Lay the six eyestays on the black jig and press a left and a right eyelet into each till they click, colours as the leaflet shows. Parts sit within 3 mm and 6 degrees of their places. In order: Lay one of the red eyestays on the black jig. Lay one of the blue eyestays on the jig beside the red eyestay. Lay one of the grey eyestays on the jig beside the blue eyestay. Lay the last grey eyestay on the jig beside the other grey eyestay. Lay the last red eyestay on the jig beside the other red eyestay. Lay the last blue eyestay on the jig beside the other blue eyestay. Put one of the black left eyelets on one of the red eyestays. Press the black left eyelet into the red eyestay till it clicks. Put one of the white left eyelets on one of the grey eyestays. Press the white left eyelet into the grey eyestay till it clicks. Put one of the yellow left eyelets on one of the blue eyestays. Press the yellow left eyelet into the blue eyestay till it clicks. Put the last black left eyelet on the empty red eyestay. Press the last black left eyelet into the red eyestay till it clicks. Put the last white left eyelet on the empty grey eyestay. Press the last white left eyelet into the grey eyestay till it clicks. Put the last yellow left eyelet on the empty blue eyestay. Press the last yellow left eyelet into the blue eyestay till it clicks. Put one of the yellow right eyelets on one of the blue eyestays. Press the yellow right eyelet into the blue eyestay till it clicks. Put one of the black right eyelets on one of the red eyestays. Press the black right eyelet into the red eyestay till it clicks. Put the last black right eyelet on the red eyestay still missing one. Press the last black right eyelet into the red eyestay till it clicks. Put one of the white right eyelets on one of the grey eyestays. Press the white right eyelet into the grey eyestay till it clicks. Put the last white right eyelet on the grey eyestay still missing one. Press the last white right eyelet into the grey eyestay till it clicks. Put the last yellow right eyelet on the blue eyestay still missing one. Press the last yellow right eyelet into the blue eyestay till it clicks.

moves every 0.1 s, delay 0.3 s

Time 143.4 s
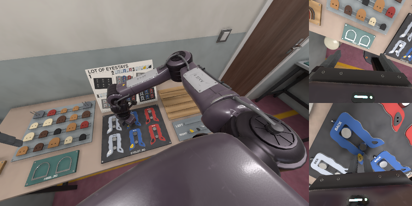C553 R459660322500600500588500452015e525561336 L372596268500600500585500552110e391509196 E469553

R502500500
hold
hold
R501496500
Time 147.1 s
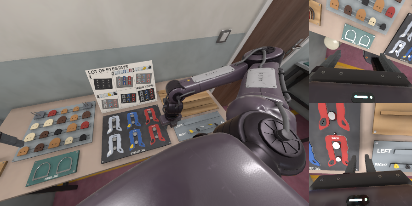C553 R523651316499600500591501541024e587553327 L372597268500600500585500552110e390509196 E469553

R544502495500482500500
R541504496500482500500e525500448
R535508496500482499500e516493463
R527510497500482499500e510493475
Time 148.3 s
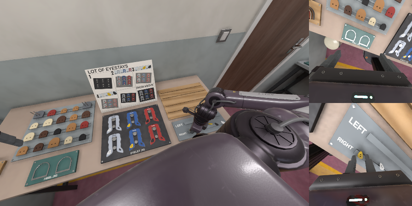C553 R558656313500600500551500586024e618555283 L371596268500600500585500552110e390509197 E469553

R499499499
R498500499
R499500499
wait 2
R500503499500501500500
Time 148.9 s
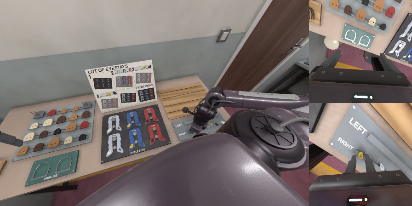C553 R557657313500600500551500586024e618555284 L371596268500600500585500552110e390509197 E469553

R501507500500503500500
R501507500
R500505499
R500502499
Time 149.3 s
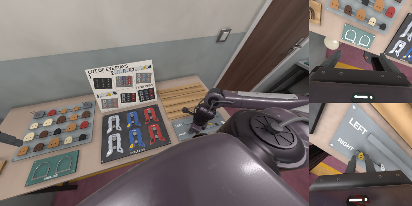C553 R557658313500600500552500585024e618555284 L371596268500600500585500552110e390509197 E469553

hold
R500500499
R500500499500500500497
R501500499500500500496
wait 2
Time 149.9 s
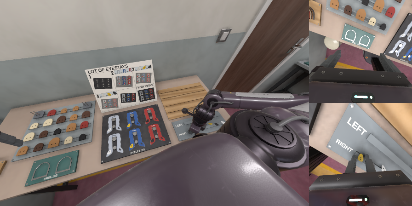C553 R557660313500600500553500585024e617555286 L371596268500600500585500552110e390509197 E469553

R500499499500500500497
hold
R500499499500500500497
hold
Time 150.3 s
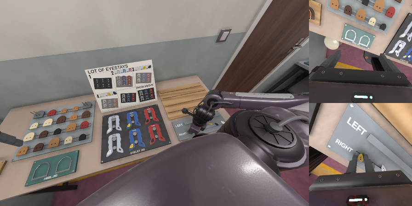C553 R557660313500600500553500585020e617555286 L371596268500600500585500552110e390509197 E469553

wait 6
R501500499
hold
hold
R500493499500500500492
R498485498500500500492
R489482496500500500492
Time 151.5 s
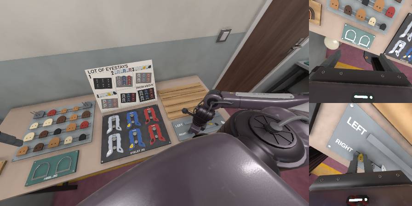C553 R558660313500600500553500584015e617555286 L371596268500600500585500552110e390509197 E469553

R477482493
R465486491
R457491489
R453496488
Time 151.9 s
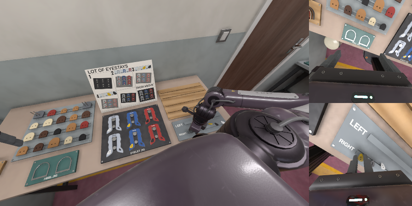C553 R555655312500600500553500584015e617555286 L371596268500600500585500552110e390509197 E469553

R452499487
R452499487e441500561
R452499486
R452499487
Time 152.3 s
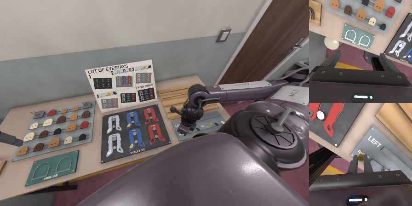C553 R537650308500600500553500585015e606557308 L371596268500600500585500552110e390509197 E469553

R451499486e430502533
R451499486500499501500e428493524
R452500487e431491515
R453502487e433489508
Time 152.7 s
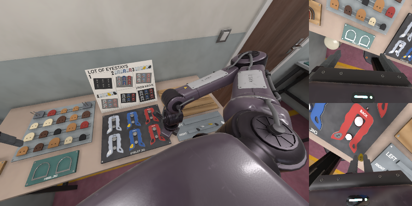C553 R516651302500600500553500585015e578558332 L372597268500600500585500552110e390509196 E469553

R456504488e440493502
R464508490e457504498
R474513492
R486513495
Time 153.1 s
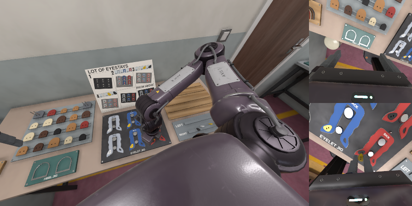C553 R494651297500600500553500585015e547554339 L372596268500600500585500552110e391509196 E469553

R495511499
R500507500
hold
hold
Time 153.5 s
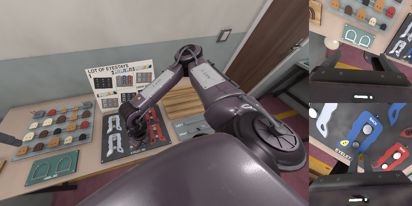C553 R482655293500600500553500585015e532557338 L372596268500600500585500552110e391509196 E469553

hold
R500502499
R500504500
R501504500
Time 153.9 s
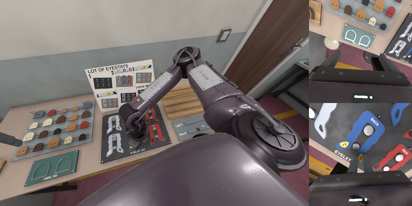C553 R481657293500600500553500585015e532558338 L372596268500600500585500552110e391509196 E469553

R502503499
R502503499
R501503500
hold
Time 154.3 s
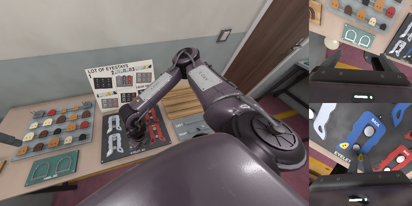C553 R481659293500600500553500585015e531559338 L372596268500600500585500552110e391509196 E469553

hold
R501501500500500500510
R501501500500500500506
hold
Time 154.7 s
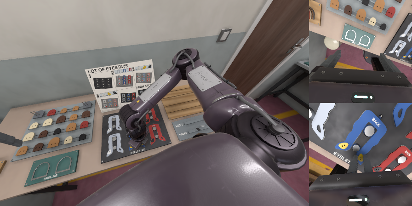C553 R481660293500600500553500585015e531559338 L372596268500600500585500552110e391509196 E469553

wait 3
R502498499
R502495499
R501493500500500500479
hold
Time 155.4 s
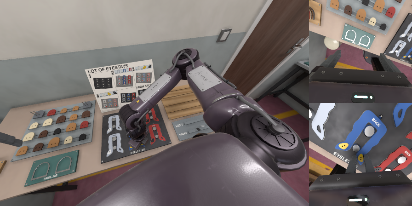C553 R481660293500600500553500585021e531559338 L372596268500600500585500552110e391509196 E469553

hold
hold
hold
hold
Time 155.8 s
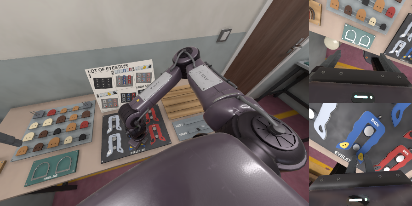C553 R481658293500600500553500585021e531558338 L372596268500600500585500552110e391509196 E469553

R501501499
R501502499
R501504500
R501506500
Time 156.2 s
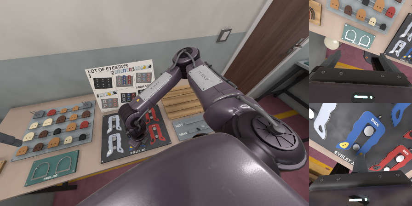C553 R481658293500600500553500585000e531558338 L372596268500600500585500552110e391509196 E469553

R502507499
R502509499
R502509499
hold
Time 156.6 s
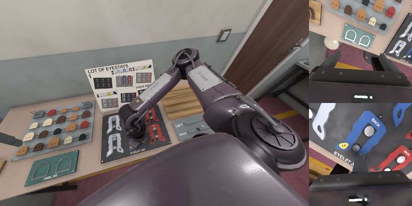C553 R481659294500600500553500585000e531559338 L372596268500600500585500552110e391509196 E469553

hold
R502502499
R503494500500500500524
R509483501
R518475503
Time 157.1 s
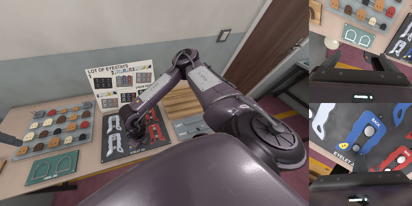C553 R481659294500600500553500585000e531560338 L371596268500600500585500552110e391509197 E469553

R532479506
R544488510500499500500e547488503
R550495512e556491499
R551498513e563496493
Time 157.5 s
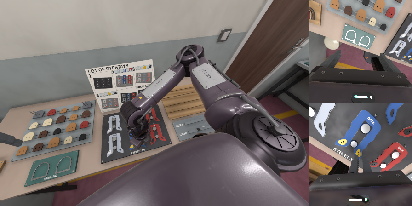C553 R485653294500600500553500585017e536555338 L372596268500600500585500552110e392509196 E469553

R551499512e566498486
R550500511500499500500
R550500511
R551500511500499499500
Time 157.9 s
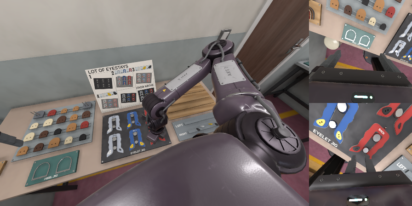C553 R505650300500600500552500586024e561552338 L372597268500600500585500552110e391509196 E469553

R551500511
R549500512500499500500
R550500511e549509428
R551500510e536500431
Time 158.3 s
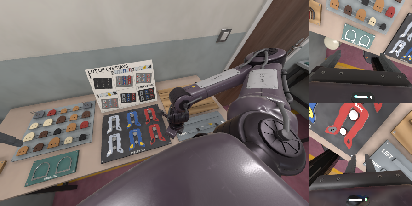C553 R527650305500600500550500586024e593554322 L372596268500600500585500552110e390509196 E469553

R550502511e522492442
R547503511e513492451
R539507510500499499500e508496466
R530510507 Le500500501
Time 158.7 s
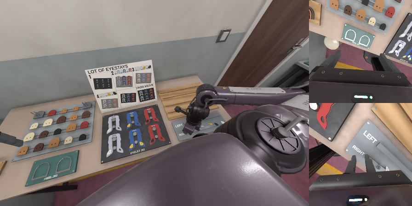C553 R549650310499600500550501587024e616557290 L371596268500600500585500552110e390509197 E469553

R519512504500499500500e501499492
R510511501e500495501
R503505500e500496504
hold
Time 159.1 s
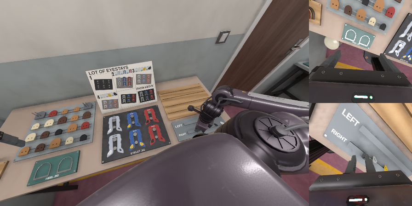C553 R566655315500600500549500587024e620558273 L371598268500600500585500552110e390510197 E469553

hold
hold
R500504499
R500507499
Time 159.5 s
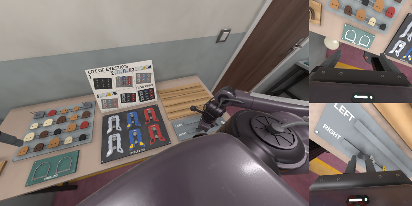C553 R569657316500600500549501587024e620555273 L371597268500600500585500552110e390509197 E469553

R500507498
R500505499
R500502499
R500500499501501500500
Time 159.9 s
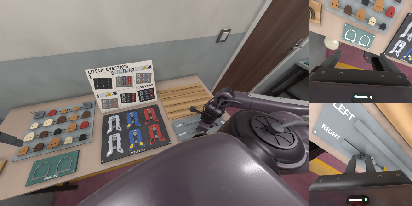C553 R569659316500600499549501587024e620555274 L371597268500600500585500552110e390509197 E469553

R500500499
R500500499500500500500
hold
R500499499500500500497
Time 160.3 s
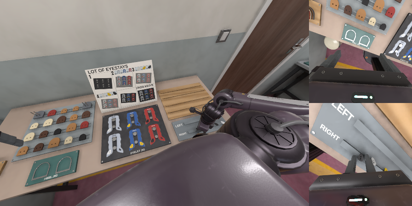C553 R569660315500600500549500587024e620555275 L371597268500600500585500552110e390509197 E469553

R500499499500500500496
hold
hold
hold
R500500499500500500497
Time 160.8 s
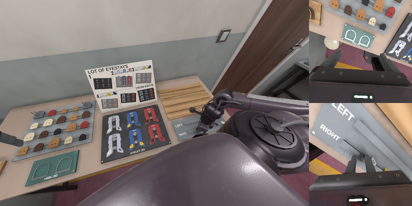C553 R569660315500600500549500587024e620555275 L371597268500600500585500552110e390509197 E469553

hold
R501499499500500500497
R501499499
hold
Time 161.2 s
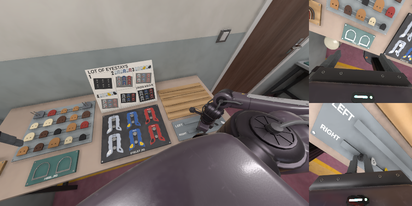C553 R569660315500600500549500587017e620555275 L371597268500600500585500552110e390509197 E469553

hold
hold
R499492499501500500492
R497485499501500500492
R488482496500500500492
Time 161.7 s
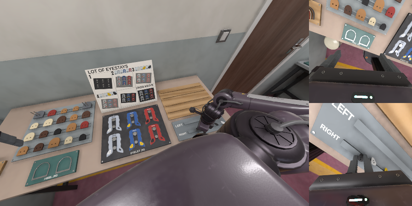C553 R569660315500600500549500587015e620555275 L371597268500600500585500552110e390509197 E469553

R476482493e498504515
R463486490e494506532
R454492489e488505551
R451496488e479503563
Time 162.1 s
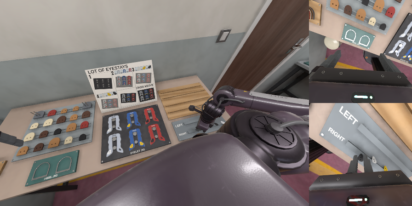C553 R565654315500600500549500587015e620554274 L371596268500600500585500552110e390509197 E469553

R450499488500501500500
R450500487
R450500486
R451501487
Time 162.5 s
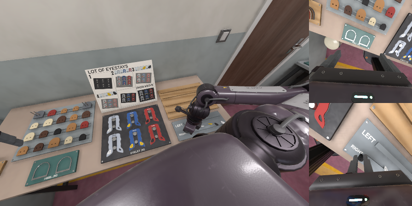C553 R544650310500600500549500587015e614556294 L371596268500600500585500552110e390509197 E469553

R453503488e436504548
R461508489e444504535
R470512492500501501500e456506521
R483513495
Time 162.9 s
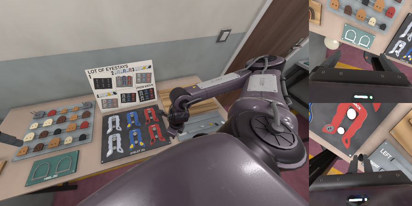C553 R523651304500600500550500587015e592558323 L371596268500600500585500552110e390509196 E469553

R494512497
R499507498
hold
hold
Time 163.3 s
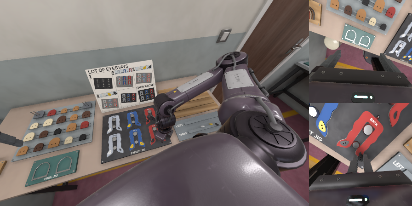C553 R512656301500600500551500586015e572560334 L372597268500600500585500552110e391509196 E469553

hold
R500502501
R499504501
R500504500
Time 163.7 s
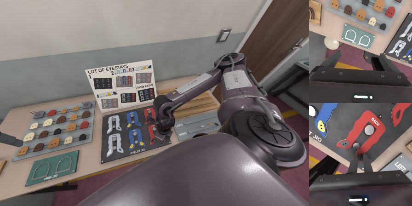C553 R511658301500600500551500586015e571562335 L372596268500600500585500552110e390509196 E469553

R501504499
R501504499
R501503499
hold
